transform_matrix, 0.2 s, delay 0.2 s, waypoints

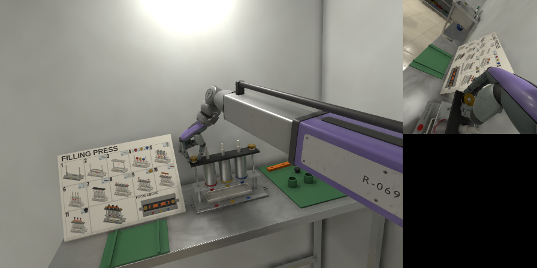R 746 309 1056, 0 0 -100, 24 97 0, 21, tips 14 28 122, 23 62 122, 6 66 123, -8 30 71, -16 31 62. Base. Camera 8 356 1366, 95 -12 -29, -16 -98 -14
matrix: -0.971 0.237 -0.004 0.746 0.237 0.972 -0.001 0.309 0.004 -0.002 -1.000 1.056; gripper: 0.021; thumb: 0.014 0.028 0.122; index: 0.023 0.062 0.122; middle: 0.006 0.066 0.123; ring: -0.008 0.030 0.071; little: -0.016 0.031 0.062
base: 0.000 0.000 0.000

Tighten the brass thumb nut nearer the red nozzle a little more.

matrix: -0.844 0.536 0.002 0.746 0.536 0.844 0.005 0.308 0.000 0.005 -1.000 1.056; gripper: 0.006; thumb: 0.018 0.056 0.110; index: 0.021 0.049 0.118; middle: 0.005 0.050 0.116; ring: -0.008 0.029 0.067; little: -0.016 0.030 0.059
base: 0.001 0.000 0.000
